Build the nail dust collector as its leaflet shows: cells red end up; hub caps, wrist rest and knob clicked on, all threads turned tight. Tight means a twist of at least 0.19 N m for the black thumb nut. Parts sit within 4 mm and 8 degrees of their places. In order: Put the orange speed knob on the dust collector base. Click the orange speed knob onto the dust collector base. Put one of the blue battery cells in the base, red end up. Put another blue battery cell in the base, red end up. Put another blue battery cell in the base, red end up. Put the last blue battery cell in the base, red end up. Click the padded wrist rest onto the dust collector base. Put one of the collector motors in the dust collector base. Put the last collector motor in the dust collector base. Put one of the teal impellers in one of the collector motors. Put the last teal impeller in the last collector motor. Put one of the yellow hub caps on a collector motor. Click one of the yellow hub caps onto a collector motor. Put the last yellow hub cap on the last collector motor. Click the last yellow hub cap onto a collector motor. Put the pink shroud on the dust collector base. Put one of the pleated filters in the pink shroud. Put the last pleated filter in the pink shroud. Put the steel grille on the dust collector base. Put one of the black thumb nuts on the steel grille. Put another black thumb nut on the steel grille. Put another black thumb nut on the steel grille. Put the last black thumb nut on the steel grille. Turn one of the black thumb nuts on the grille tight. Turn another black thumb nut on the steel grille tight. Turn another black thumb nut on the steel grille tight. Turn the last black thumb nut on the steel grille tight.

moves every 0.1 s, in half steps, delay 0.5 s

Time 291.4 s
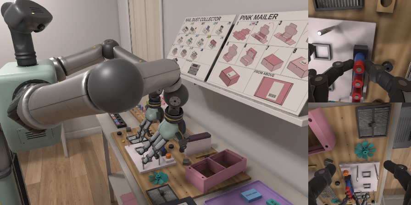C519 R508616435491597523407500463088t500447646i523597634m500552648r477594636e480532354 L495638514496600499593504537012t500515644i523423645m500485646r477419644e442537556

Rt500496499
R503500511497494498500t500504499i500496500m500497500r500497498 L497500501t500493497m500510496
R514502532493480496500t500509500i500493500m500493500r500494498 Lt500499500m500501500
R528506559488464493500t500512500i500490500m500490500r500490498 L499500502t500501500m500499500
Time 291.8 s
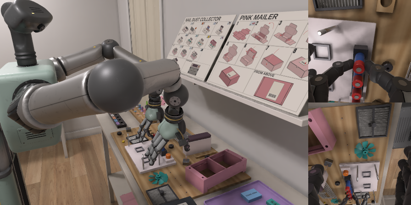C519 R508616435491597523407500463126t500428646i523575646m500573647r477574648e480532354 L495638514496600499593504537012t500515644i523423645m500485646r477419644e442537556

R541510587481446489500t500510500i500490500m500490500r500493498e555452647
R549512606480432483500t500508500i500489500m500490500r500493499e548454673 L497498501t500501500m500499500
R552514612482426480500t500506500i500489500m500489500r500492500e532468677 L496494502t500501500
R554514613484426476500t500506500i500489500m500489500r500490500 L497482501t500505500i500498499m500496500r500499499
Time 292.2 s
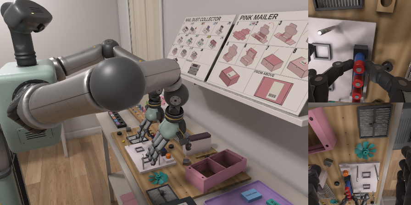C519 R510616437491598520410501457123t500430645i523571647m500570647r477569649e483530358 L494638513497600499593504537013t500516645i523423645m500485646r477419644e442537556

R554512609488428474500t500505500i500489500m500489500r500489500e509506645 L497466498t500510500i500488494m500491500r500489493
R552514608491426472500t500506500i500489500m500489500r500489500e502518622 L493454503t500512500i500486492m500489500r500486492
R553514606496426472500t500507500i500489500m500489500r500489500e497522603 L487452511498500499500t500513500i500483490m500488500r500487492
R553514606499428471500t500508500i500489500m500489500r500489500e499532581 L474458529495500497500t500513500i500488492m500488500r500487491
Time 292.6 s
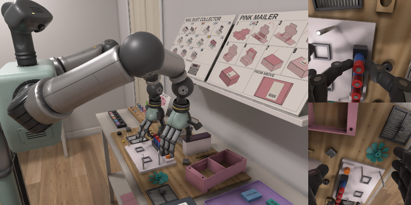C519 R521620458496600503440500420100t500440645i523558647m500558647r477560647e492521392 L495638514496600499593504537017t500517645i523423645m500483646r477419644e442537556

R553514603503430472500t500509500i500489500m500489500r500489500 L453468556491500495500t500513500i500491494m500488500e440480569
R544516587505440475500t500509500i500495500m500495500r500490500e504536540 L436474576490500494500t500513500i500493494m500488500r500493494
R528518554506460482500t500509500i500495500m500495500r500495500e509536520 L427474584488500493500t500513500i500494496m500488500
R515516525503480490500t500509500r500496500e508528507 L426474586487500495500m500492500
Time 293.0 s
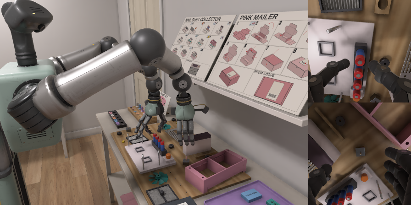C519 R533623482515599498491500400082t500446646i523545647m500545647r477547647e492523420 L494629515497600498593504537037t500527645i523410638m500473647r477407637e439532557

R507508504t500509500 L426474586487500495500
Rt500501499i500498499m500498499r500497499 L427474584488500493500r500499499
R499498495503500499500t500504499i500496499m500497499r500496499 L428476583488500493500
R499498497i500499500m500500499r500500499 L436478572489500496500
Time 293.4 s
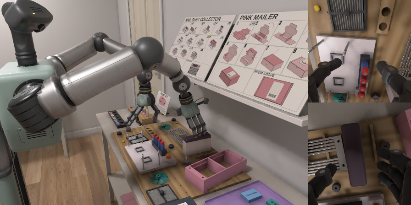C519 R543627501529595510534499406064t500455646i523536647m500536647r477536647e493530430 L481623530502600491593502537064t500541645i523400631m500459647r477399630e421529576

Rt500502499m500500501r500500501 L455484552492500498500
R499500497t500505499i500499500m500499500r500499500 L473490530
Rt500502500i500501500m500501500r500501500 L488494512
Rm500501500
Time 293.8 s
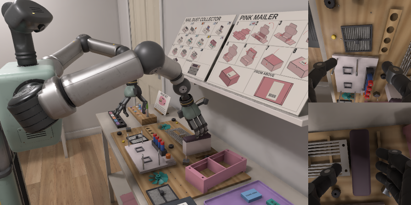C519 R544628502530595512537500407055t500460645i523533646m500533646r477533646e493532430 L466618548508598481593500537074t500546645i523398629m500455647r477398629e394532592

hold
hold
hold
hold
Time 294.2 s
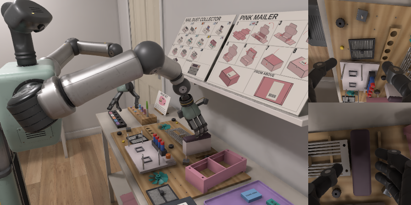C519 R544628502530595512537500407051t500464644i523532646m500532646r477533647e493532429 L459616556509597477593500537074t500547645i523398629m500455647r477397629e382535595

R499498495 L500498496
hold
hold
hold
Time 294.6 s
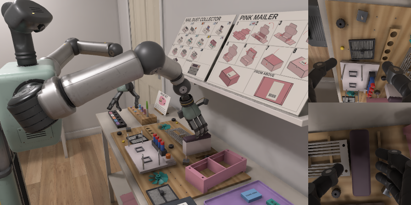C519 R544628502530595512537500407052t500464645i523533646m500534647r477534646e493532429 L459616556509597477593500537074t500547645i523398629m500455647r477397629e383535595

R499516497500504500500
R499532497500506500500
R498536496
R500530496
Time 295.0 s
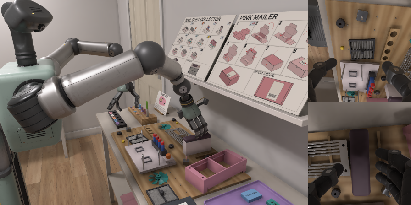C519 R544628501530595512537500407052t500464645i523533646m500534647r477534646e494532429 L459616556509597478593500537074t500547645i523398629m500455647r477397629e383535595

R499530495
R499526497
R499516497
hold
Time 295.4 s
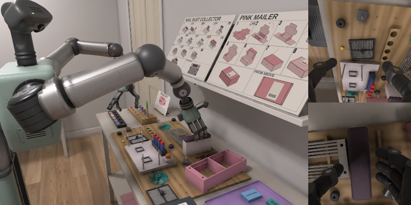C519 R544634501531595511534500406052t500464645i523533646m500534647r477534646e494535430 L459616556509597478593500537074t500547645i523398629m500455647r477397629e383535595

hold
hold
Rt500503500i500497500m500497500r500497500
Rt500505500i500495500m500495500r500495500
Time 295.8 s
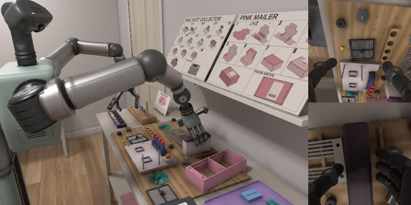C519 R544639501531595511534500406052t500464645i523533646m500534647r477534646e495538431 L459616556509597478593500537074t500547645i523398629m500455647r477397629e383535595

hold
Rt500505500i500495500m500495500r500495500
Rt500505500i500495500m500495500r500495500
Rt500505500i500495500m500495500r500495500
Rt500505500i500495500m500495500r500495500
Rt500505500i500495500m500495500r500495500
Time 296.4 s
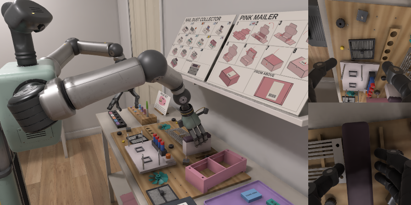C519 R544639501531595511534500406045t500467645i523530647m500530647r477531646e495538431 L459616556509597478593500537074t500547645i523398629m500455647r477397629e383535595

Rt500499500i500500501m500495500r500496500
Rt500499500i500501500m500499500r500495500
Rt500512496i500494498m500495498r500495498
Rt500525491i500487496m500489496r500490497
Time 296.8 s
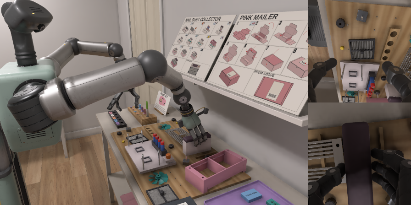C519 R544639501531595511534500406036t500472645i523525647m500525647r477525646e495538431 L459616556509597478593500537074t500547645i523398629m500455647r477397629e383535595

Rt500533485i500483494m500484494r500486495
Rt500531486r500485495
R497486498i500483495m500484495
R497468498
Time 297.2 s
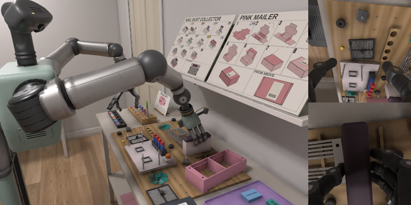C519 R544639501531595511534500406034t500472645i523524647m500523647r477522647e495538431 L459616556509597478593500537074t500547645i523398629m500455647r477397629e383535595

R497452498500504500500t500529487
R495446497500510500500
R487450499500520500500
R474462501500536500500
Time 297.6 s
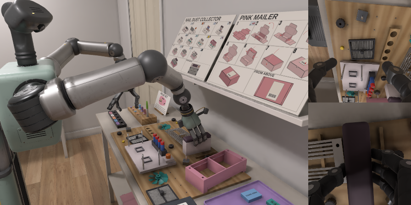C519 R544639501531595511534500406030t500475644i523524646m500522646r477522646e495538431 L459616556509597478593500537074t500547645i523398629m500455647r477397629e383535595

R466472503499552497500
R459476506499560497500
R451478504500562500500e474496555
R440478504500564500500e464484560
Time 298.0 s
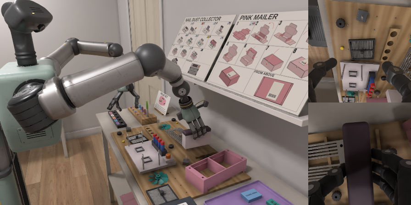C519 R543628501531595509526500404030t500475644i523524646m500522646r477522646e493532431 L459616556509597478593500537074t500547645i523398629m500455647r477397629e383535595

R428474504500564500500e454472561
R414472504501564503500e448464560
R405474504501566503500e444464555
R407478503499566502500e444470551
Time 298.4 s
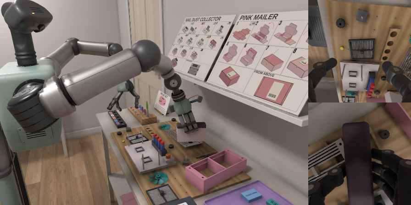C519 R534623502533594495485500401030t500475644i523524646m500522646r477522646e489531439 L459616556509597478593500537074t500547645i523398629m500455647r477397629e383535595

R417484502499564502500e452482546
R432492501499562502500e459492541
R449502500500554500500e471502534
R468508499500538500500
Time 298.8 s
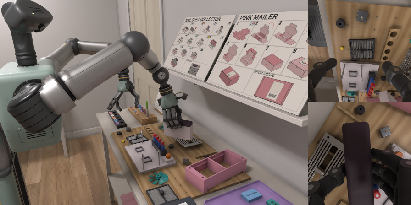C519 R516618503527594480440500420030t500475644i523524647m500522646r477522646e478523451 L459616556509597478593500537074t500547645i523398629m500455647r477397629e383535595

R483510497500520500500
R493506496499508502500
hold
hold
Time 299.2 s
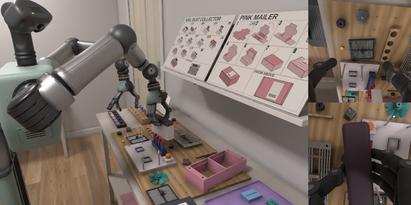C519 R501616504516594470411500454030t500475644i523524647m500522646r477522646e470519458 L459616556509597478593500537074t500547645i523398629m500455647r477397629e383535595

hold
hold
hold
hold
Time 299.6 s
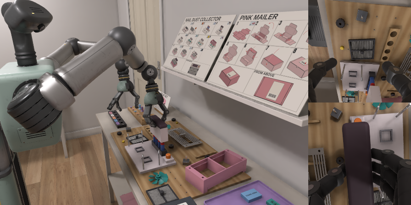C519 R499618504512594468407499462030t500475644i523524647m500522646r477522646e470521460 L459616556509597478593500537074t500547645i523398629m500455647r477397629e383535595

hold
R499510495499502502500
R499524495498502503500
R499534495t500529488i500482494m500483494r500484494
R498536496
R498532496
R498528496
R499516497
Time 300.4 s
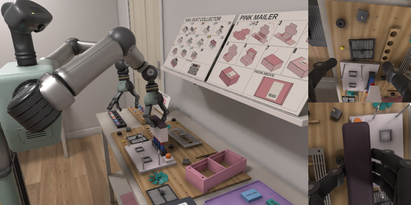C519 R499619504511594468407498463030t500475644i523524647m500522646r477522646e470523461 L459616556509597478593500537074t500547645i523398629m500455647r477397629e383535595

hold
hold
hold
R498500496
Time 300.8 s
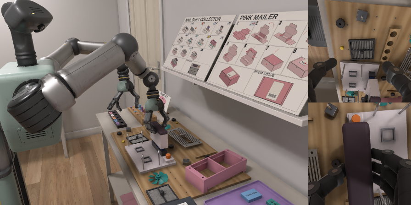C519 R499627503510594467407497463030t500475644i523524646m500522646r477522646e472528462 L459616556509597478593500537074t500547645i523398629m500455647r477397629e383535595

R498506496
R498508496
R499510497
R499510497
R499508497
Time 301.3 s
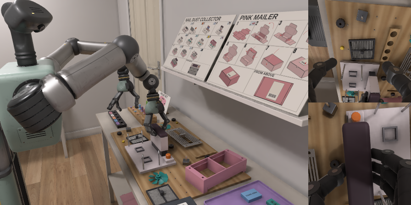C519 R499629504510594467407497463030t500475644i523524646m500522646r477522646e472528462 L459616556509597478593500537074t500547645i523398629m500455647r477397629e383535595

R499508497
R498508496
R498510496
R498510499
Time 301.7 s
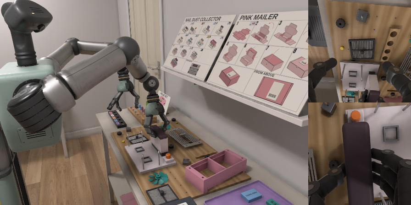C519 R499631503510594467407497463030t500475644i523524646m500522646r477522646e473530462 L459616556509597478593500537074t500547645i523398629m500455647r477397629e383535595

R498510499
R498508496
R498504496
R499498497
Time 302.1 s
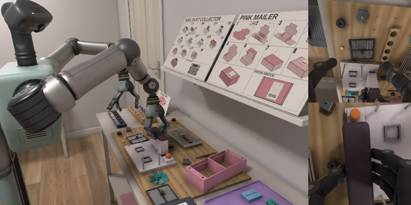C519 R499634503510594467407497463030t500475644i523524646m500522646r477522646e473531462 L459616556509597478593500537074t500547645i523398629m500455647r477397629e383535595

hold
hold
hold
R498498496
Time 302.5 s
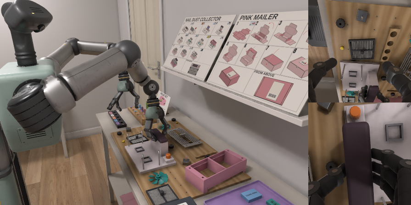C519 R499635503511594467407498463030t500475644i523524646m500522646r477522646e474533463 L459616556509597478593500537074t500547645i523398629m500455647r477397629e383535595

hold
Rt500531487i500481493m500482494r500482494
R499502497t500535483i500478492m500479493r500480493
R498508496t500536482i500477491m500479492r500479492
R499514495m500478492
R499518495
R499520495
R499524495t500537481i500479493m500479493r500480493
R499524495
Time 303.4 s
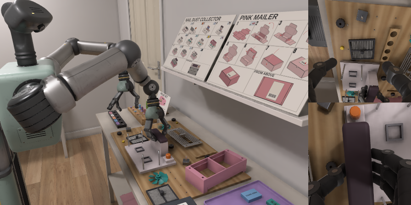C519 R499635503511594467407498463030t500475644i523523646m500522646r477522646e474533463 L459616556509597478593500537074t500547645i523398629m500455647r477397629e383535595

R499522495
R498512496
R497500498
R497498498
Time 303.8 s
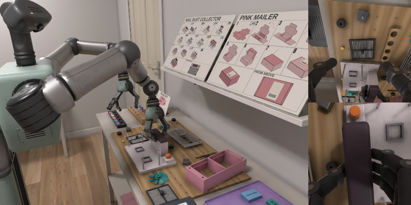C519 R499636503511594468407498463029t500475644i523523646m500522646r477522646e474533463 L459616556509597478593500537074t500547645i523398629m500455647r477397629e383535595

R497498498
hold
hold
Rt500532485i500481494m500482494r500482494
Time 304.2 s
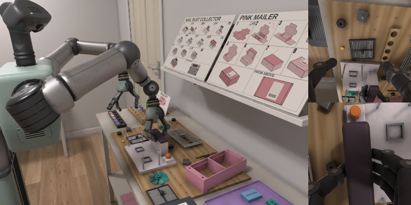C519 R499636503511594467407498463029t500476644i523524646m500523646r477522646e474533463 L459616556509597478593500537074t500547645i523398629m500455647r477397629e383535595

Rt500514495i500492498m500492498r500492498
Rt500499500i500500501m500500501r500500501
Ri500501500m500501500r500501500
hold
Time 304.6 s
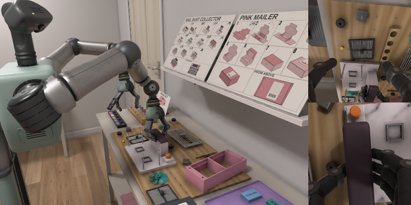C519 R499636503510594467407497463030t500476644i523524647m500523646r477523646e474533463 L459616556509597478593500537074t500547645i523398629m500455647r477397629e383535595

Rt500500499i500501499m500501499r500501499
Rt500499500i500502500m500502500r500502500
Rt500495500i500507500m500508500r500507500
Rt500493501i500506500m500507500
hold
Rt500497501
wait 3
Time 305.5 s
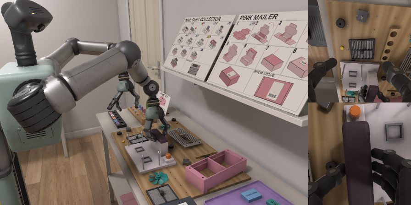C519 R499636504510594467407497463040t500471644i523529647m500528647r477527646e474533463 L459616556509597478593500537074t500547645i523398629m500455647r477397629e383535595

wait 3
R499496497
R499490497
R498474496
R498458496
R499446495500502500500
R501440494500506500500
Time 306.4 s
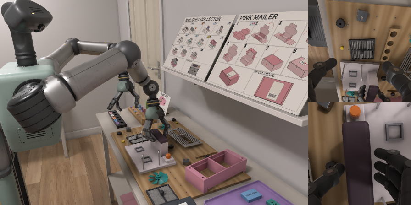C519 R499636504510594467407497463048t500466645i523532647m500532647r477531646e474533463 L459616556509597478593500537074t500547645i523398629m500455647r477397629e383535595

R511456486504524500500e496474491
R524478475506548501500e514494480
R535494465511570502500e534506467
R542504460513582498500e547510449
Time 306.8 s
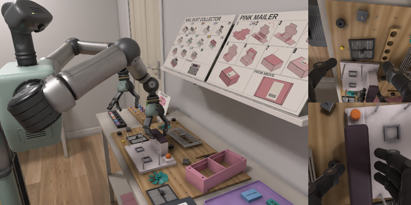C519 R499629503510594467407498463048t500466645i523532647m500532647r477531646e473528461 L459616556509597478593500537074t500547645i523398629m500455647r477397629e383535595

R545504455514588497500e557516432
R541504455513590494500e558518423
R541506455512590491500e551512419
R540504456512590491500e544510414
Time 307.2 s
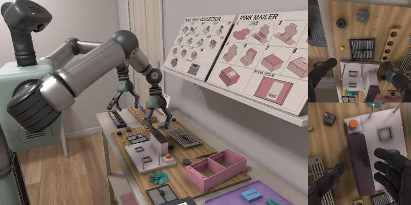C519 R502622500502595469401498488048t500466645i523532647m500532647r477531646e476525456 L459616556509597477593500537074t500547645i523398629m500455647r477397629e383535595

R540506456511588490500
R540506456508590486500
R539506458506590485500
R538506460504586486500
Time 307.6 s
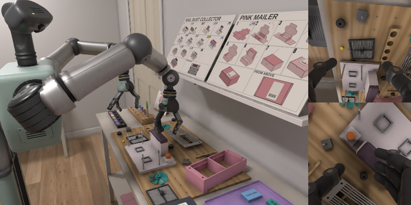C519 R512623492489598482414500552048t500466645i523532647m500532647r477531646e488527438 L459616556509597478593500537074t500547645i523398629m500455647r477397629e383535595

R530518465502570489500
R523536474501556491500e512528477
R515552483500536493500e510530492
R508560491500520496500e510536503
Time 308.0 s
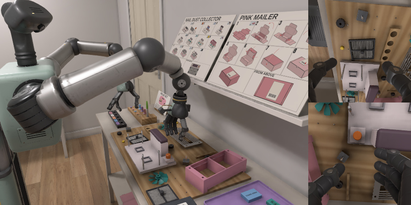C519 R521625483491600496465500594048t500466645i523532647m500532647r477531646e496531419 L459616556509597478593500537074t500547645i523398629m500455647r477397629e383535595

R501560494
R499552497
R499530497
hold
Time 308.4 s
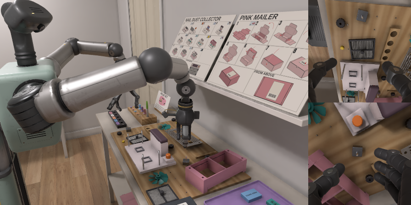C519 R528631477499600500513500599048t500466645i523532647m500532647r477531646e499537413 L459616556509597478593500537074t500547645i523398629m500455647r477397629e383535595

R498498499
hold
hold
hold
